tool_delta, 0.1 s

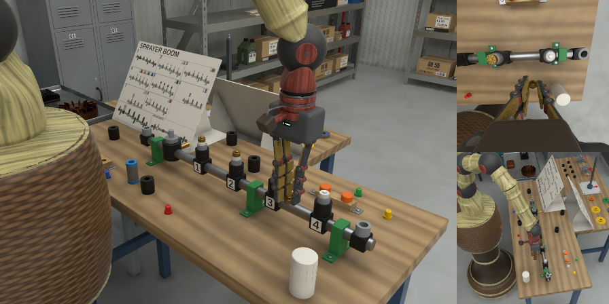R 120 423 696, -1 100 0, 72 0 -70, 17. Base. Camera 558, 0 43 90, 100 0 0

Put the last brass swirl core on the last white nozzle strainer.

R526516476500500500483 B500500500
